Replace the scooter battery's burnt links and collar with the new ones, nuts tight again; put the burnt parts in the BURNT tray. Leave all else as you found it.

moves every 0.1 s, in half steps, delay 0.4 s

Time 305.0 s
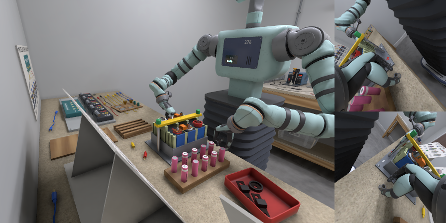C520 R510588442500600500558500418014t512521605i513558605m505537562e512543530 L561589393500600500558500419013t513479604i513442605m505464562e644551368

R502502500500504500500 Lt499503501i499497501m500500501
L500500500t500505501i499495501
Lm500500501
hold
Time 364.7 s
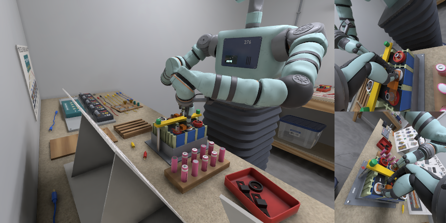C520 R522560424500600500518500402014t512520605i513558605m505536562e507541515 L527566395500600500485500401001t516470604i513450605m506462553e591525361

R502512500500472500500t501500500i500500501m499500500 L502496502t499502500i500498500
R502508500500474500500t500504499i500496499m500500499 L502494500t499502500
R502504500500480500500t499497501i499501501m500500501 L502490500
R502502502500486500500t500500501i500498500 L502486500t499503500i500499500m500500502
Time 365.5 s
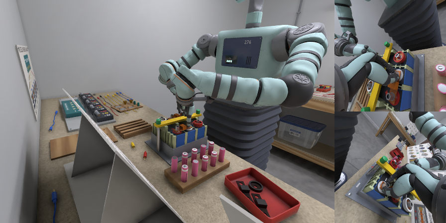C520 R523565424500600500552500414007t513526604i513554605m505536562e505540513 L527565395500600500485500401007t516474604i513446605m506462553e591524361

Rt501508498i502492497m500500498 L500490502
R502498502t501514495i502487494m500500497
Rt502516494i503485494 L502496502
R502496502m500500497
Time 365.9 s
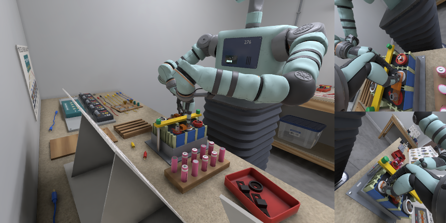C520 R523566424500600500555500417003t513528605i513551606m505536563e505540513 L527561395500600500485500401011t514478604i513444605m506464557e591523360

Rm500500497
Rt501514495i502485494
Rt501517493i502481492m500500497
R502496502500508500500t502525488i504474487e508508502
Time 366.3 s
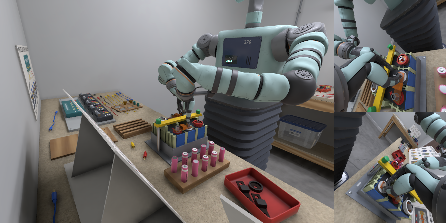C520 R523566424500600500555500417001t513530604i514550605m505536560e505540513 L527560395500600500485500401014t513479604i513442605m506463562e591522360

R502496502500518500500t503526487i504473486m500500497
R504496502500524500500
R502496502500526500500t506526487m500500498
R500496500500528500500
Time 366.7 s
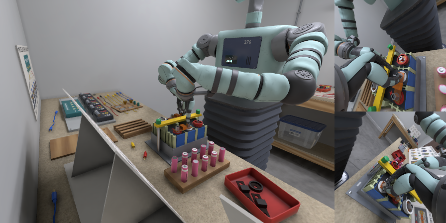C520 R522566424500600500554500416001t513530604i516550605m505537556e505540513 L527560395500600500485500401014t513479604i513442605m506463562e591522360

R500496500500528500500
R500496502500526500500t508526487m500501499
R500496502500524500500
R500496502500516500500
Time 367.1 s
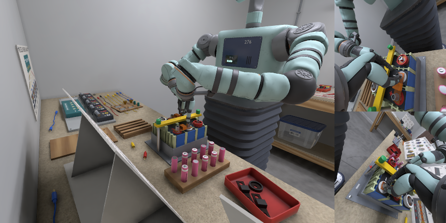C520 R523566425500600500538500408000t510531604i513549605m505537554e507542514 L527560395500600500485500401014t513479604i513442605m506463562e591522360

hold
hold
R500496502500512502500t509527487
R500496502500524502500
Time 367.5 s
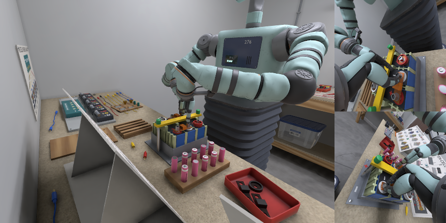C520 R523566425500600500520500402000t510530604i513549605m505537553e509543516 L527560395500600500485500401014t513479604i513442605m506463562e591522360

R502496502498526502500e514516497
R500496502500526500500
R500496502500528500500
R500496502500526500500
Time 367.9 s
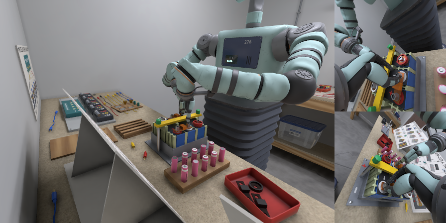C520 R523566424500600500512500401000t510530604i513549605m505538553e509544516 L527560395500600500485500401014t513479604i513442605m506463562e591522360

R500496502500516500500t510527486i505475487
hold
hold
Rt509521491i503481491
